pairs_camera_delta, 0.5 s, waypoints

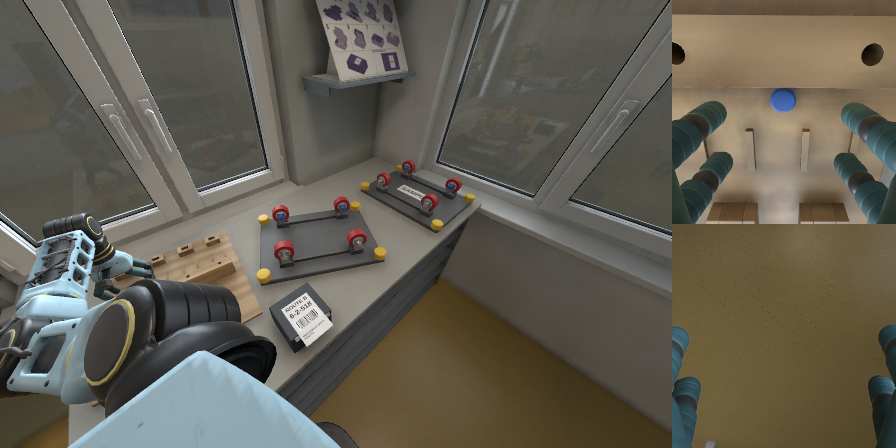R 328 675 278, 0 75 66, 57 -54 62, 112, tips 19 -66 131, 19 66 131, -19 66 131, -19 -66 131. L -579 182 641, 0 75 66, -83 36 -42, 69, tips 19 42 131, 19 -43 131, -19 -43 131, -19 42 131. Base. Head 44 41. Camera 1266, 0 -76 -65

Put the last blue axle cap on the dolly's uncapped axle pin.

R: position x=+0 y=+0 z=+0 rotation rx=+0.0 ry=+0.0 rz=+0.0 thumb thumb_x=+0 thumb_y=+0 thumb_z=+0 index index_x=+0 index_y=+0 index_z=+0 middle middle_x=+0 middle_y=+0 middle_z=+0 ring ring_x=+0 ring_y=+0 ring_z=+0 | L: position x=+1 y=+18 z=+15 rotation rx=-0.5 ry=-0.4 rz=-0.4 grip=+1 thumb thumb_x=+0 thumb_y=+0 thumb_z=+0 index index_x=+0 index_y=+0 index_z=+0 middle middle_x=+0 middle_y=+0 middle_z=+1 ring ring_x=+0 ring_y=+1 ring_z=-1 | base forward=+0 left=+0 turn_left=+0.0 | head pan=-0.2 tilt=+0.1
